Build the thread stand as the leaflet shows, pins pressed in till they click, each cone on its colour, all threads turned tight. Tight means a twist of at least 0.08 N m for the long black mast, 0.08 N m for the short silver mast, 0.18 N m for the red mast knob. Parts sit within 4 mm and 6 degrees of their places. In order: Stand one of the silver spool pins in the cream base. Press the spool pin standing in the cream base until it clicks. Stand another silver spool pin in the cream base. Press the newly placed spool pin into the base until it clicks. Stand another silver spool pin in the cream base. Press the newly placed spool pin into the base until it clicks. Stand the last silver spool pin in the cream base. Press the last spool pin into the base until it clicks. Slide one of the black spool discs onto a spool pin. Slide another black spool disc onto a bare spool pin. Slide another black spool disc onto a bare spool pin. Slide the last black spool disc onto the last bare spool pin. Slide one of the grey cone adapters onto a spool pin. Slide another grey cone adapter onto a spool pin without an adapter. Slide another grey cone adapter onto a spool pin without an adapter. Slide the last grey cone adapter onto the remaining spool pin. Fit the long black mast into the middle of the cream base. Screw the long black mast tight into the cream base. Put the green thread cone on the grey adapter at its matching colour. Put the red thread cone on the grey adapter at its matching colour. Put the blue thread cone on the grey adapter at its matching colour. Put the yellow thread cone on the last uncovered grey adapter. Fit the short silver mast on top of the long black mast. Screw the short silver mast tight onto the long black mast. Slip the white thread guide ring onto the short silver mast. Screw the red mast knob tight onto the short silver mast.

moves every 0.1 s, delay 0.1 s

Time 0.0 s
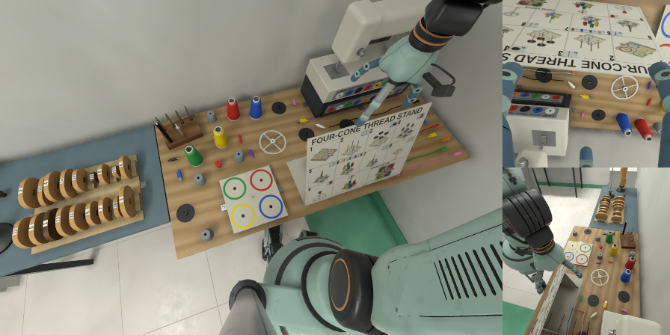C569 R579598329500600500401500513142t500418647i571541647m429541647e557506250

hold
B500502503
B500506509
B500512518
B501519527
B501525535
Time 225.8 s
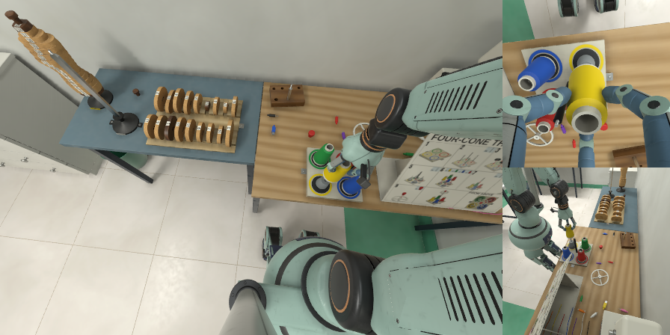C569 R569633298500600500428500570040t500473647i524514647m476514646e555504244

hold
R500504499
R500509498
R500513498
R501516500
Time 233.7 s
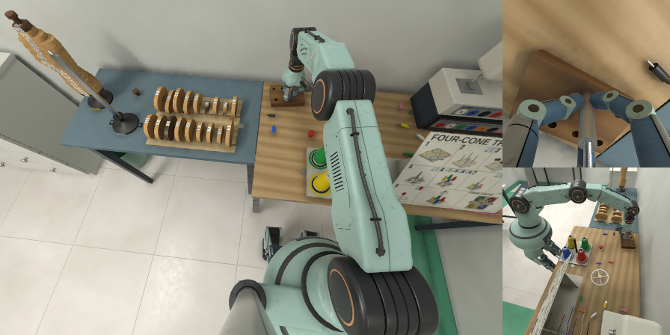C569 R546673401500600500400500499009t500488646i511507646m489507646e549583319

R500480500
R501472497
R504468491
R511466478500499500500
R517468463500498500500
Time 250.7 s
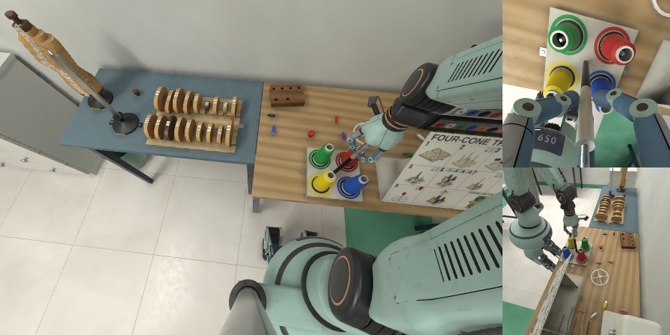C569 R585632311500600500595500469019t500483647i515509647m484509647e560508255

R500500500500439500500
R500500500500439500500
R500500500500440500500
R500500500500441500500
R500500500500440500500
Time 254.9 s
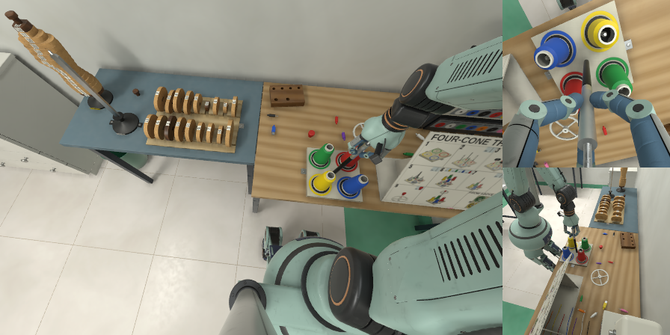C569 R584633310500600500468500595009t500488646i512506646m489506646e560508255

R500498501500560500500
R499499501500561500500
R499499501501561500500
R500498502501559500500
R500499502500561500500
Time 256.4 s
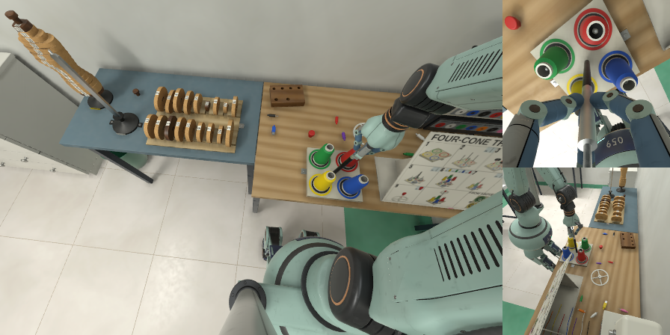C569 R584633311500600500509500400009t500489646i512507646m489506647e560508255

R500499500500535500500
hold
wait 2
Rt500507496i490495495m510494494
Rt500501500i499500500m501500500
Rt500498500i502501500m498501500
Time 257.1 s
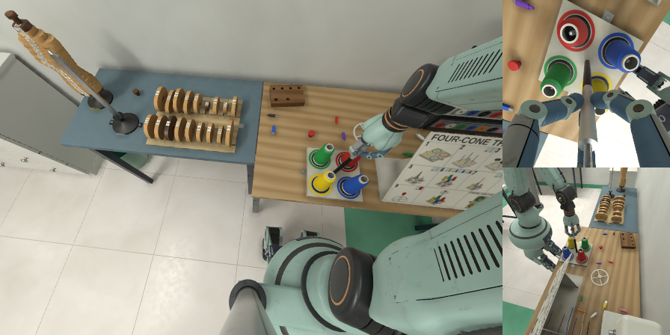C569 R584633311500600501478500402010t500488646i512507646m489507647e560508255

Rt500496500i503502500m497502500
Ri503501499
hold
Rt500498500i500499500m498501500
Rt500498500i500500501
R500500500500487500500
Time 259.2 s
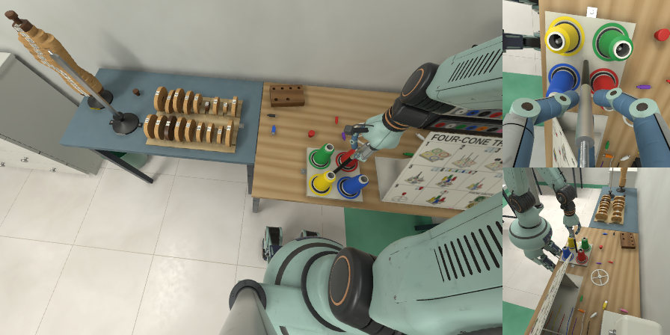C569 R585632311500600500541500591020t500482646i516508647m485509647e560508255

R500500500500440500500
R500500500500440500500
R500500500500439500500
R500500500500441500500
R500500500500440500500
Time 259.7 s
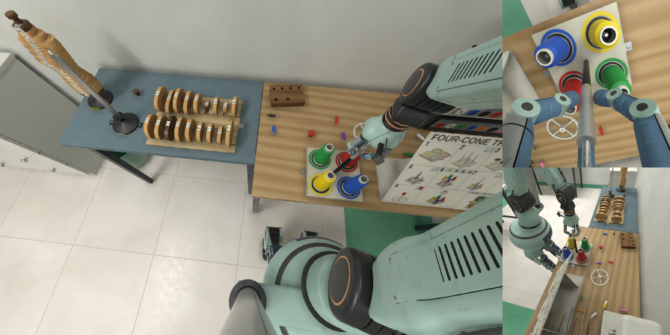C569 R585632311500600500435500576020t500482646i516508647m485509647e560508255

R500500500500440500500
R500500500500440500500
R500500500500440500500
R500500500500440500500
R500500500501440500500
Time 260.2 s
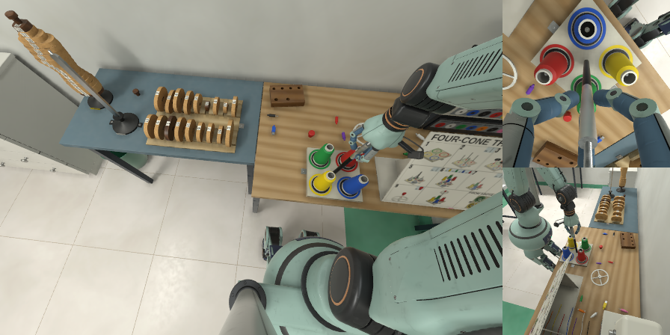C569 R585632311500600500403500474020t500482646i516508647m485509647e560508255

R500500500501453500500t500505500i495498500m505497500
R500500500500477500500
Rt500505500i495497500
R500500500t500505500i499499499m501499499
Rt500503499i494497497m505497497
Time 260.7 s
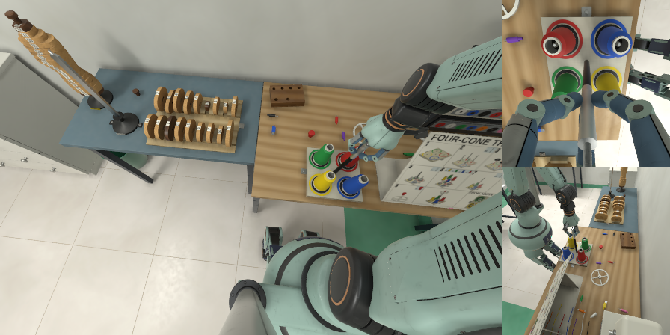C569 R585632311500600500439500421013t500487647i513507648m487507647e560508255

Rt500508496i487493493m513493493
Rt500513492i481489488m519489488
Rt500514492i480489487m520488487
hold
Rm520489488
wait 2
R500499500500525500500
R500499500500550500500
R500500500500559500500
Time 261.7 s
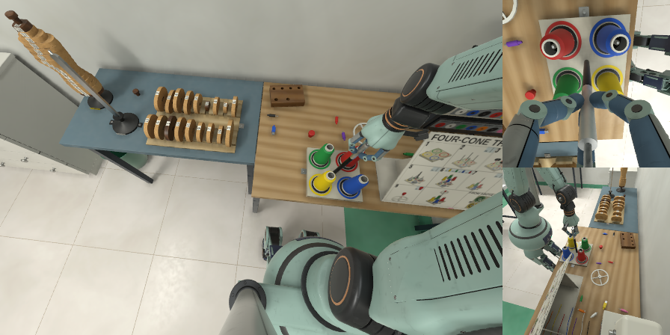C569 R585632310500600500428500431009t500489646i512506647m489506647e560508255

R500500500500560500500
R500499500500560500500
R500500500500560500500
R500500500500560500500
R500499500500560501500i479491488m519490488
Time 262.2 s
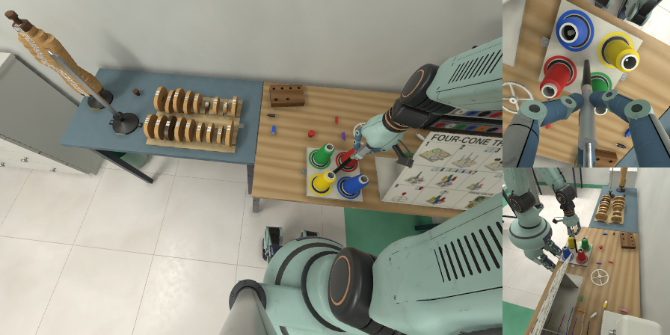C569 R585633310500600501410500544009t500488646i512506647m489506646e560507255

R500500501500561501500
R500500501499561500500
R500500501499560500500
R500500501500561500500
R500500501500561500500
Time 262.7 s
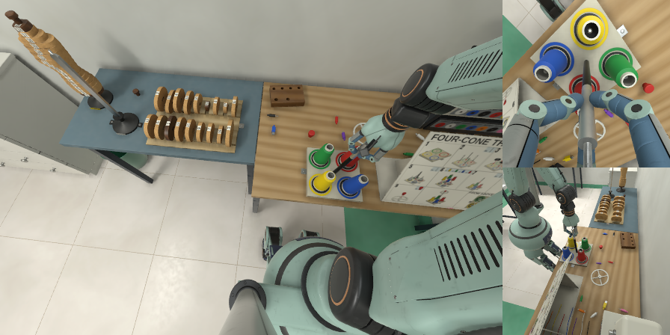C569 R585633310500600500490500599009t500488646i512505647m489506646e560508255

R500500501500560500500
R500500501500560500500
R500500501500561500500t500514492i479492487m518490488
R500500501500561500500
R501500501500561500500
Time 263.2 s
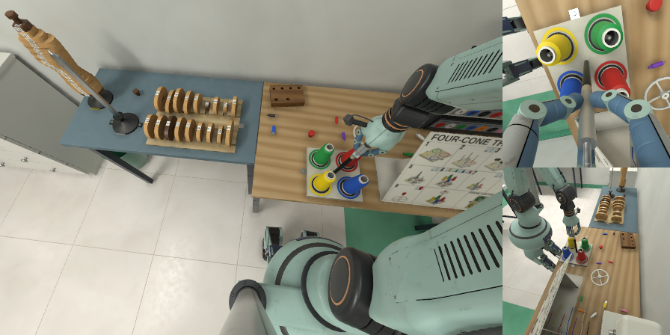C569 R584633310500600500585500553009t500488646i512506647m489506646e560508255

R501500501500561500500
R501500501500562500500
R501500501500562500500
R501500501500560500500
R501500500500560499500
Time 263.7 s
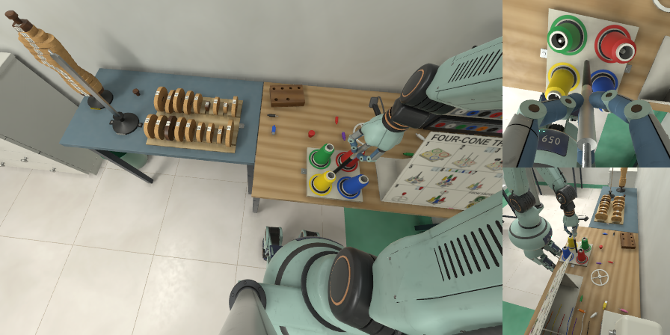C569 R584633310499600500583501445009t500488646i512506646m489506646e560508255

R501500500500559499500
R501500500500560500500i480493488
R501500500500557500500
R500500500500535500500
R500500500500514500500
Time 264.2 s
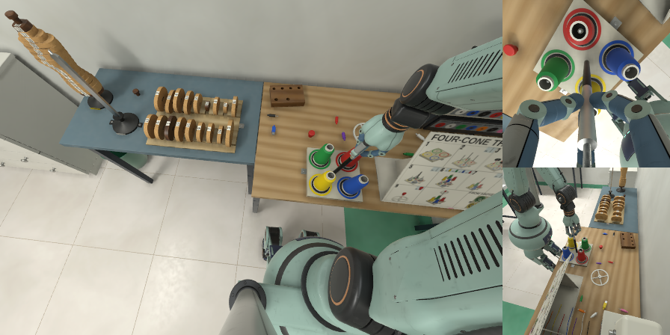C569 R585633310500600500489500401009t500488646i511506646m489506647e560508255

hold
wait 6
Rt500507497i489496495m510495495
Rt500501500i499500500m501500500
Rt500498500i502501500m498501500
Rt500496500i503502500m497502500
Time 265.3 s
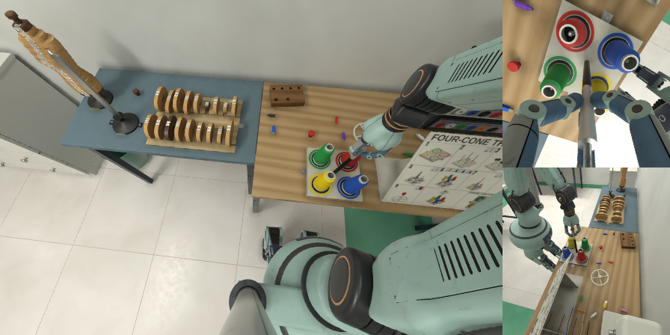C569 R585633311500600500477500403011t500488646i513507647m488507647e560508255

hold
hold
Rt500499500m499501500
Rt500499500
R500500500500487500500t500499500
R500500500500465500500t500499500
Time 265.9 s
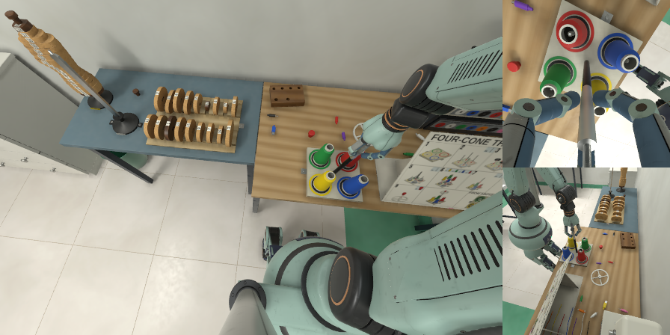C569 R585633310500600500480500402018t500484646i515509647m485509647e560508255

R500500500500450500500
R500500499500445500500
R500500499500443500500
R500500500500443500500
R500500500500444500500
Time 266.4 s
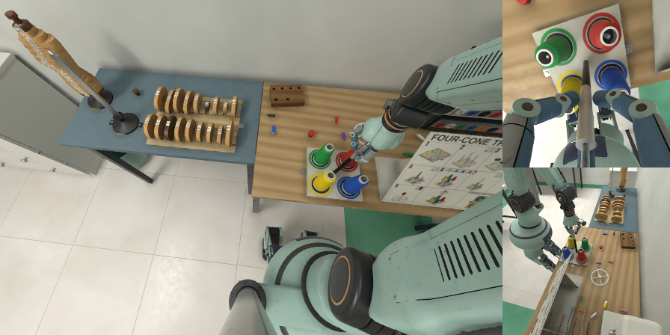C569 R585633310500600500567500426019t500483646i515509647m485509647e560508255

R500500500500444500500
R501500500500444500500
R500500500500445500500
R500500500500445500500
R500500500500444501500
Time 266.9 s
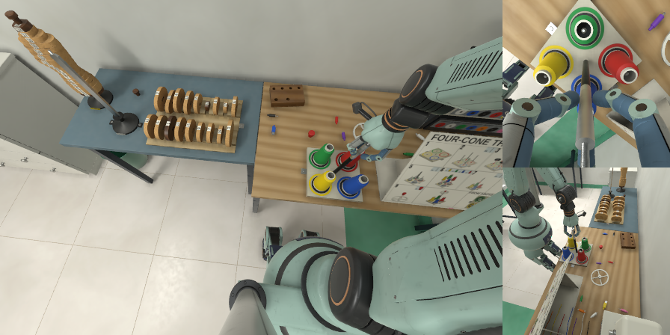C569 R585633310500600500598500521019t500483646i515509647m485509647e560508255

R500500500500444501500
R500500500500444500500
R500500500500443500500
R500500500500444500500
R500500500501444500500
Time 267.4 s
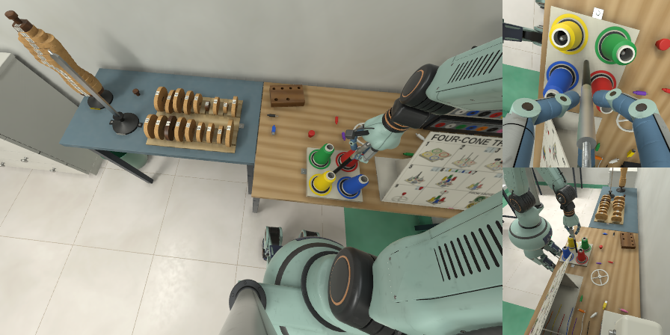C569 R585633310500600500521500598019t500483646i515509647m485509647e560508255

R500500500501443500500
R500500500500456500500t500504501i495497500m505497500
R500501500499479500500
Rt500505500i495497500m505497500
R500500500t500504499i499500499
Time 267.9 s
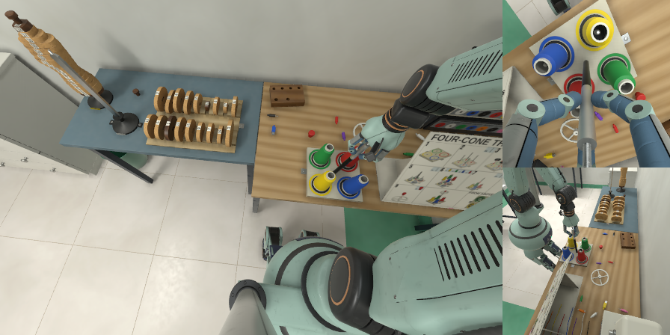C569 R585633310500600500461500592012t500486647i512507648m488507648e560508255

Rt500509495i488493493m511494493
Rt500516491i479488486m520489486
Rm520488486
Rm518489488
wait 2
R500499500500521500500
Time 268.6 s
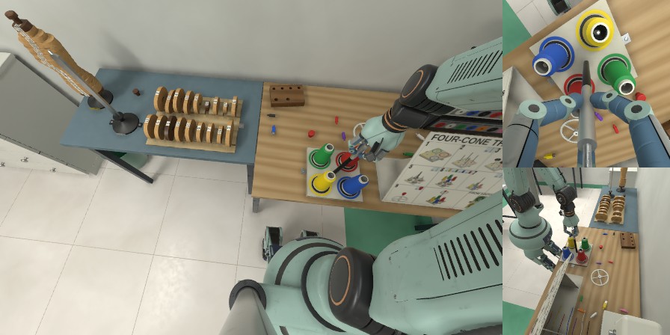C569 R585633310500600500461500592009t500488646i511507647m489506646e560508256

R500499500500543500500
R500499500500551500500t500515492i479488486m520489487
R500499500500552500500t500517490i477486483m522488484
R500499500500553500500t500519489i474485481m524486482
R500499500500553500500t500520488i473485480m525485481
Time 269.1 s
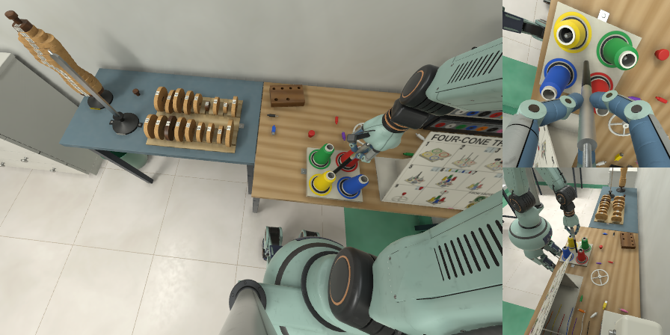C569 R585633310500600500538500592009t500488646i511506647m490506646e560508255

R500499500500552500500
R500499500500552500500m525486481
R500499500500552500500
R501499500500549500500
R501499500500537500500
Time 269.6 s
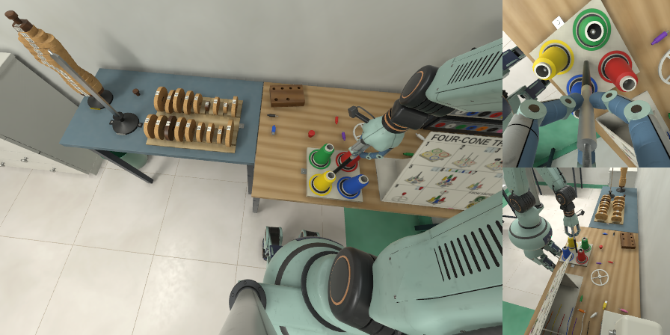C569 R584633310500600501598500520009t500488646i511506647m490506646e560508255

R500499500500523500500
R500499500500517500500
R501499500500516500500t500518490i476486483m522487484
R501499500500516500500t500514492i480489487m518490488
R501499501500515500500t500515491i479488486m519489487
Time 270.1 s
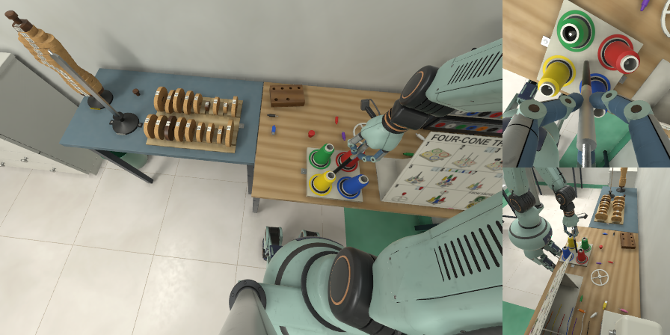C569 R585633310500600501598501478009t500488646i511506647m490506646e560508255

R501499500500515500500t500517490i477487484m522488485
R500499500500516500500t500520488i474486481m524487482
R500499501500516500500t500521488i473486480m525486481
R501499501499515500500
R501499501500516500500m524485482
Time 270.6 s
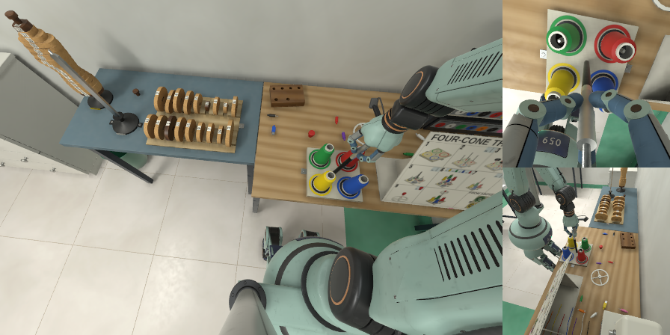C569 R584633310500600500587501451009t500488646i512505647m491507646e560508255

R501499501500516500500
R501499500500516500500
R501499500500516500500i471489480m522483482
R501499501500516500500
R501499501500515500500
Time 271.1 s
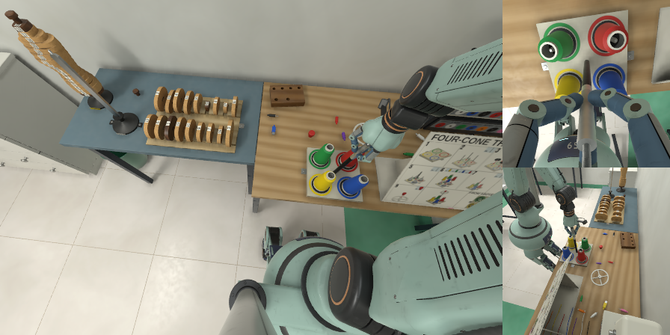C569 R584633310499600500569501427009t500488646i513503646m492508646e560508255

R501499501500511499500i470491480m521481482
R501499500500507499500
R501499500500506500500
R502499500500506500500t501520488i469492480m520480482
R502499500500505500500
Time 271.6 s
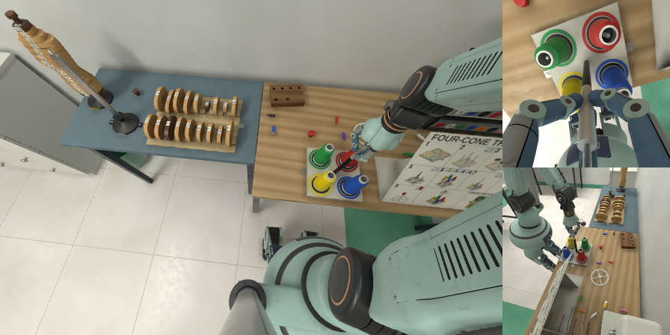C569 R584633310500600500555500417009t500488646i513503646m492508646e560508255

R500500500500499500500
Rt501520488i468493480m520479482
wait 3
Rt501515491i476491485m517486487
Rt500505497i491498496m505494496
Rt500499500i501501500m499500500
Rt500497500i502502500m497501500
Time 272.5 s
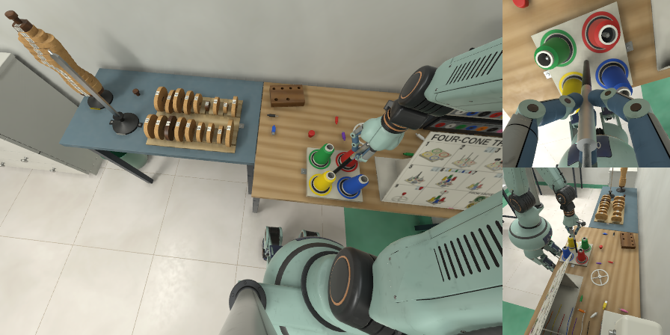C569 R584633310500600500555500417010t500487646i513504647m491508646e560508255

Rt500495500i504503500m496502500
Rt500494500i504505500m493502500
hold
Rt500498500i501503500m496500500
hold
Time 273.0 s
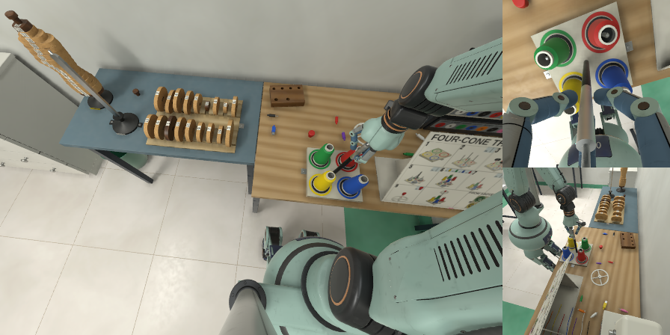C569 R584633310500600500555500417023t500480646i518509647m484511646e560508255

hold
R500487500i500501500
R500472500
R500458500
R501449501499498500500t500494500i505503500m494503500
R506450506499491500500t500493500i506504500m493503500
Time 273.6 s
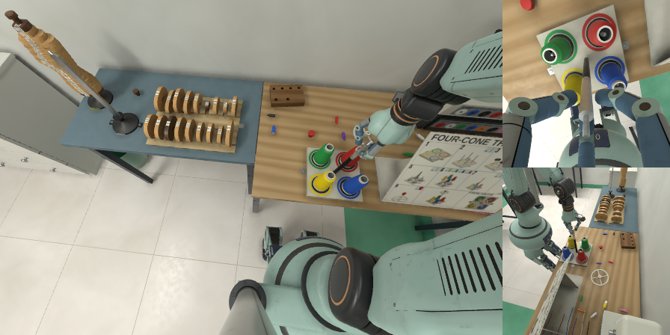C569 R584623310500600501555500417024t500480646i518510647m483510646e557505248

R512460512500482500500i505503500
R519482519500472500500
R523506523499465500500
R524521525499463500500
R522526523500463500500
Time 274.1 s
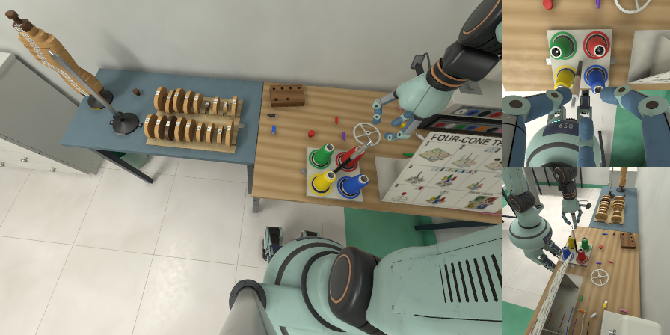C569 R592608317500600500583500444038t500473646i523513647m477513646e558505248

R519529520501463500500
R519530519501462500500
R519531519501462500500
R518531518500463500500
R517531518501463500500
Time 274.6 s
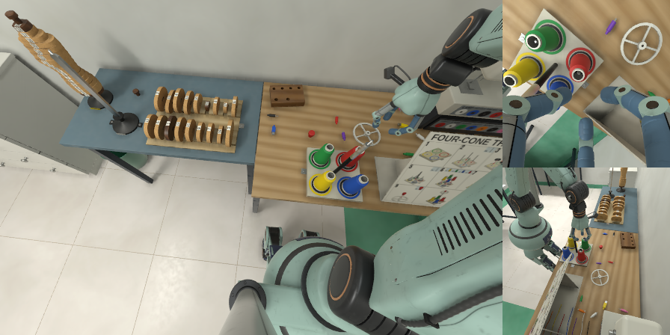C569 R603623328500600500599500511038t500473646i523513647m476513646e568513266

R517532518501462500500
R518531518501463500500
R518531518501463500500
R517531518501463499500
R517531518500463499500
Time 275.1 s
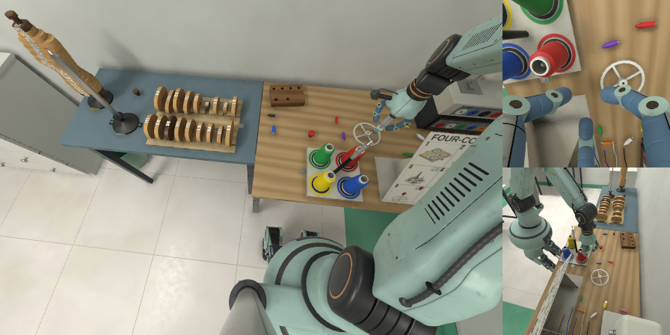C569 R614642339499600500564501577038t500473646i523513647m476513646e579527283

R517531517500463500500
R518532517501462500500
R518532518501462500500
R517531518501463500500
R517531518501463500500
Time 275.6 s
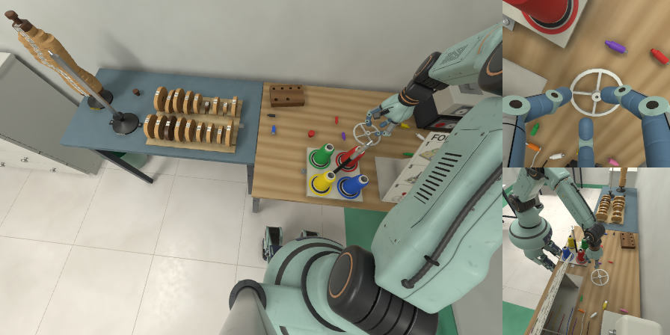C569 R623659349499600499499501600038t500473646i523513647m476513646e588543294

R517530517501464500500
R514526514501471499500
R511520511501480499500
R505510506500490500500
R501503502500497500500
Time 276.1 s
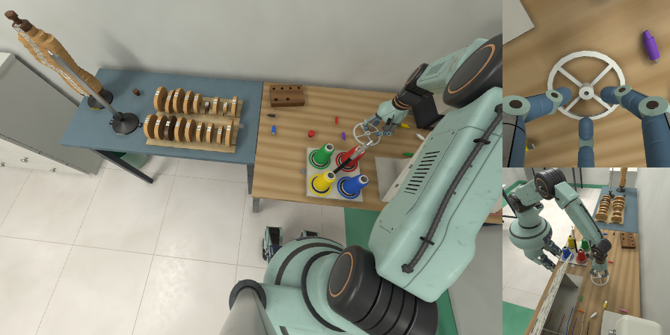C569 R631673356499600500450500586038t500473646i523513647m476513646e593556300

hold
R500500500
R500502500
R500510501
R500518501
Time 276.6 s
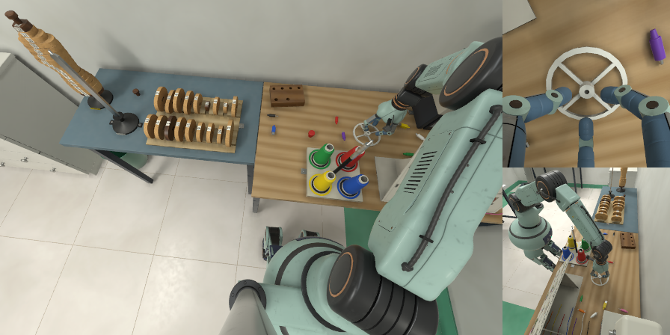C569 R631673356500600500449500586038t500473646i523513647m476513646e593557300

R500521501
R500518500
R500510500
R500503500
Rt500504500i496498500m504498500
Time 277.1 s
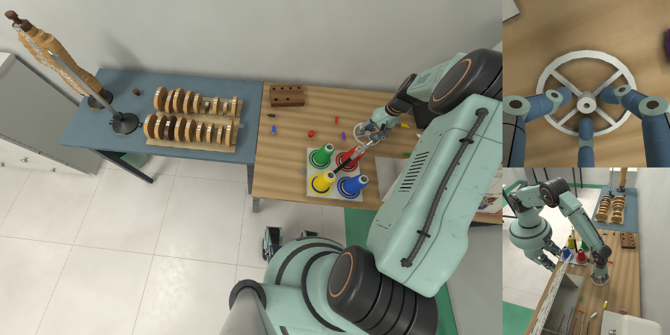C569 R631682357500600500449500586038t500473646i523513646m476513646e595562302

R500502500500499499500
Rt500504500
R500502500500500500500t500505500i496498500m504498500
Rm504498500
Rt500505500i496498501
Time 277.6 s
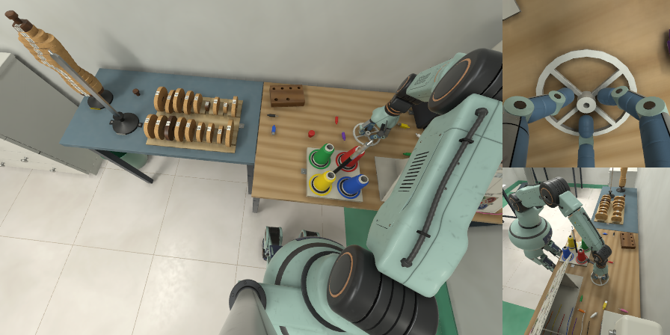C569 R631682357500600500448500585029t500477647i519511646m481511646e595562302

R499501499t500506499m504498500
Rt500506499i497498500m504498500
Rt500506499i496498500m504498500
Rt500506500i498499500m504498500
Rt500506500i500501500m500499500
